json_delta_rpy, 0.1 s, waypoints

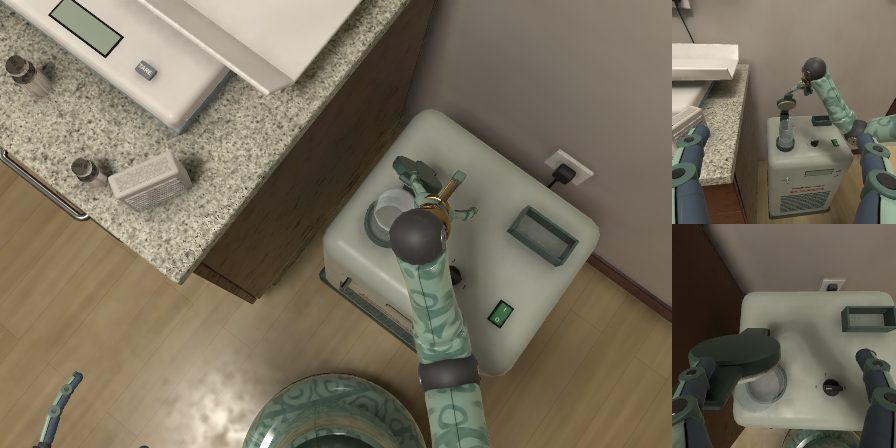R 466 -281 954, 40 -44 -80, -75 -67 0, 83, tips 0 -48 96, 0 48 97. L 291 158 1185, 49 -84 -23, -87 -50 -1, 83, tips 0 50 96, 0 -49 97. Camera 300 -75 1867, 17 -5 -98, -26 -97 1

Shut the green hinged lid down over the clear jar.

{"right": {"position": {"x": -33.6, "y": 43.2, "z": -41.5}, "rotation": {"roll": -2.5, "pitch": -1.7, "yaw": 0.0}, "grip": 0.99, "thumb": {"thumb_x": 0.0, "thumb_y": -0.2, "thumb_z": -0.1}, "index": {"index_x": 0.0, "index_y": -0.1, "index_z": 0.0}}, "left": {"position": {"x": 0.0, "y": 0.7, "z": -0.1}, "rotation": {"roll": 0.0, "pitch": -0.1, "yaw": 0.0}}}
